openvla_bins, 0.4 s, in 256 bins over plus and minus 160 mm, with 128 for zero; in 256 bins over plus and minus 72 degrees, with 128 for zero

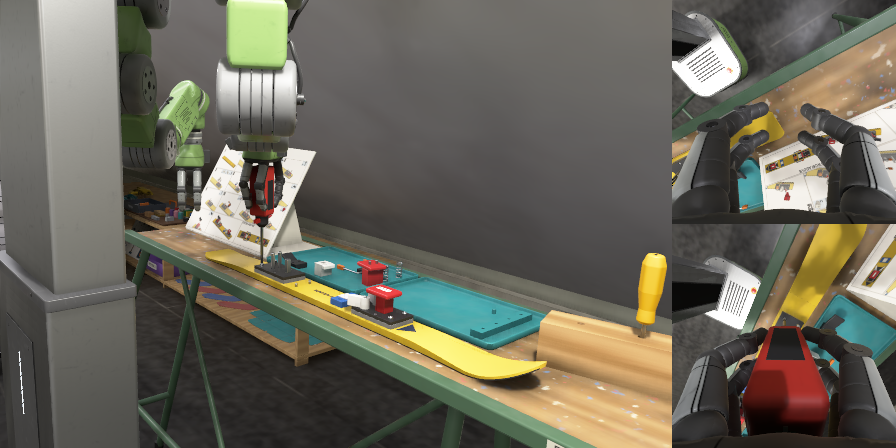R -161 -47 1281, -6 98 21, 33 -18 93, 35, tips 18 -24 146, 18 27 146, -18 26 146, -18 -25 145. L -363 -51 1465, -4 98 21, -20 -21 96, 35, tips 18 26 146, 18 -25 146, -18 -26 146, -18 25 146. Base. Camera 1249, 4 -98 -20

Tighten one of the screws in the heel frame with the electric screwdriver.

128 129 128 128 128 128 41 128 128 128 128 128 128 128 128 128 128 128 128 128 128 128 128 128 128 71 128 128 128 128 128 128 128 128 128 128 128 128 128 128 128
